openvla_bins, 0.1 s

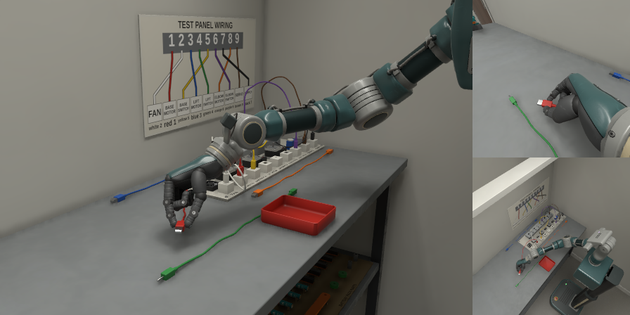R -105 118 846, -8 93 -35, -99 -4 11, 4, tips 15 32 124, 16 58 126, 7 44 65, -10 41 58, -22 41 53. Base. Camera 399, 1 -96 -28

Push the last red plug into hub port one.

132 114 138 139 112 123 0 129 131 127 129 126 126 128 129 128 128 128 127 128 129 127 128 128 128
